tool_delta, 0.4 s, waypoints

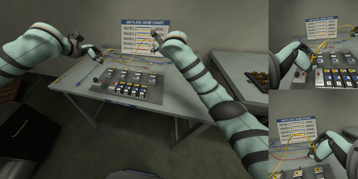R 100 213 510, -53 61 59, 67 -13 73, 3, tips 15 28 90, 16 49 91, 5 38 53. L -150 208 396, 62 78 12, 13 5 -99, 2, tips 15 -28 90, 15 -48 91, 5 -38 53. Base. Head 9 33. Camera 420, -2 72 69, 100 3 0

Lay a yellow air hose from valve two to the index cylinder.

R446511536497514512497t501506497i501494497m500500500 L554502580511527489498t502489494i503512493m500500499 B500500500
